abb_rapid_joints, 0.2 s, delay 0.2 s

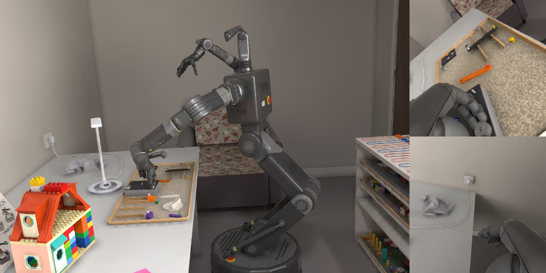R joints 106 61 -64 102 -82 82 -133, 461 -225 478, -5 41 -91, 99 12 0, 96, tips 15 -12 123, 21 106 124, 4 106 125, -13 107 122, -28 104 102. L joints 80 90 -112 75 146 -62 -109, 306 537 56, 0 -4 -100, -39 92 -4, 16, tips 16 -31 124, 24 -63 125, 6 -63 125, -10 -43 56, -22 -42 51. Torso joints 285. Base. Camera -648 1992 696, 41 -88 -24, -91 -40 -7
T_ROB_R: MoveAbsJ [105.7,61.1,-63.5,102.3,-81.6,82.5,-132.8], vmax, fine, tool0;
T_ROB_R: g_MoveTo 96.0;
T_ROB_R: Set_thumb [14.9,-12.0,123.1];
T_ROB_R: Set_index [21.1,105.6,124.2];
T_ROB_R: Set_middle [4.0,106.3,125.3];
T_ROB_R: Set_ring [-12.5,106.7,121.6];
T_ROB_R: Set_little [-28.1,104.4,102.2];
T_ROB_L: MoveAbsJ [79.7,89.6,-111.8,75.0,145.6,-62.3,-108.6], vmax, fine, tool0;
T_ROB_L: g_MoveTo 16.5;
T_ROB_L: Set_thumb [15.8,-31.5,123.7];
T_ROB_L: Set_index [24.1,-63.4,125.1];
T_ROB_L: Set_middle [5.7,-62.5,125.4];
T_ROB_L: Set_ring [-9.9,-43.4,55.7];
T_ROB_L: Set_little [-22.0,-41.8,51.1];
Set_torso [284.6];
Set_base [0.0,0.0,0.0];

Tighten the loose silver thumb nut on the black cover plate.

T_ROB_L: MoveAbsJ [79.4,86.8,-111.0,71.8,143.7,-68.3,-114.4], vmax, fine, tool0;
T_ROB_L: g_MoveTo 1.7;
T_ROB_L: Set_thumb [16.1,-46.3,119.4];
T_ROB_L: Set_index [22.1,-56.1,122.4];
T_ROB_L: Set_middle [6.0,-54.5,121.7];
T_ROB_L: Set_ring [-10.0,-42.8,55.8];
T_ROB_L: Set_little [-21.4,-41.4,51.1];
